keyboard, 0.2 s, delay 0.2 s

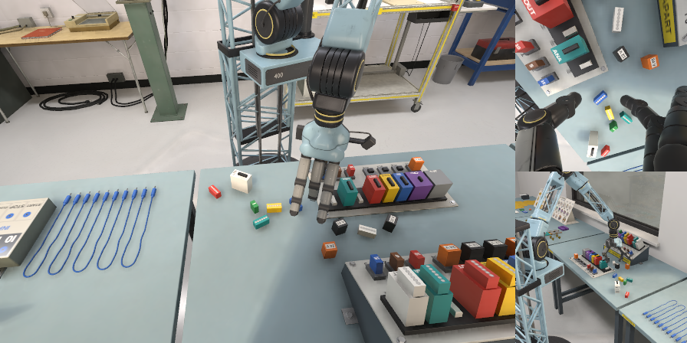R 138 468 464, 0 100 -3, -35 -3 -94, 69, tips 0 -47 176, 30 123 159, 0 45 178, -30 121 161. Camera 585, -2 68 73, 100 3 0

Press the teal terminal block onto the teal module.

> a45 f15 s14 i1 e12 x1 index 0 1 -2 ring 0 -1 1
